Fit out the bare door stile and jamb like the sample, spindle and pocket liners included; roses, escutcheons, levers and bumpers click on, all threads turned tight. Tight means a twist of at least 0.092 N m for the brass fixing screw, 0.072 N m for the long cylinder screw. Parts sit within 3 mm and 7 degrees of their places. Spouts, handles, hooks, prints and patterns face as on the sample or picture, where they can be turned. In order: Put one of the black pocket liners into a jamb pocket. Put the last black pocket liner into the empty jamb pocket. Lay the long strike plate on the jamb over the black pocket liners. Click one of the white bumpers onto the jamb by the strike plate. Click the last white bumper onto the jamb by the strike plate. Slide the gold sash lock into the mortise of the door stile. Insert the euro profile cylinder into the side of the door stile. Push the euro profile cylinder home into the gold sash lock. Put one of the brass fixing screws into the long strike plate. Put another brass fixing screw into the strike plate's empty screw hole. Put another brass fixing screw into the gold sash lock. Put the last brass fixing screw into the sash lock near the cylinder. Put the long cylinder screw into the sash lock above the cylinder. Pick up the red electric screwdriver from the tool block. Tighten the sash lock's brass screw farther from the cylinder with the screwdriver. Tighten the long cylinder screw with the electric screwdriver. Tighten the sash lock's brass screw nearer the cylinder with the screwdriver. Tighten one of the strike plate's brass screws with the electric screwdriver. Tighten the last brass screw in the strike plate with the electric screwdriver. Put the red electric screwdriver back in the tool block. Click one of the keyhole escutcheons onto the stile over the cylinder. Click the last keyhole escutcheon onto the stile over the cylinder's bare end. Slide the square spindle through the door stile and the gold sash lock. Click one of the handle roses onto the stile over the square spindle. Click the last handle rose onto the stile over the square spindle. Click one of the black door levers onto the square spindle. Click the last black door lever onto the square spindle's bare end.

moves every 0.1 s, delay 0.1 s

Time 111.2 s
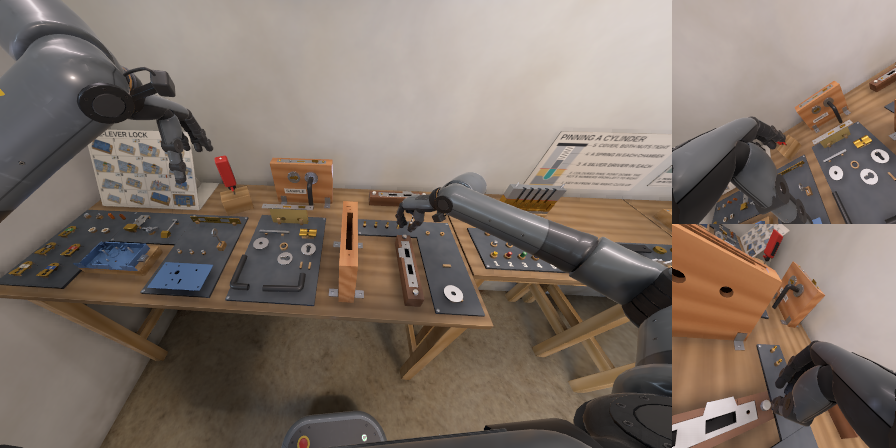C545 R561629378500600500434500575011t517533624i525561624m506561625r487540567e616570282 L431556352500600499507499400096t517513622i529394623m506393625r482393621e382555269

Lr505561475
Lr504557450
Lr502534453
hold
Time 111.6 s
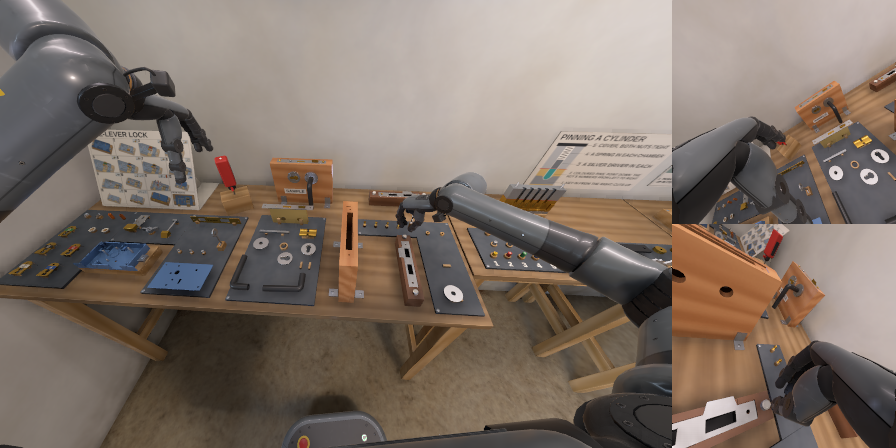C545 R561629378500600500434500575011t517533624i525561624m506561625r487540567e616570282 L431556352500600499507499400096t517513622i529394623m506393625r487458587e382555269

Lr500501492
Lr500500495
L501502502t500495501i500504501m500505500r500499496
L503507506t500490502i499510501m500511500
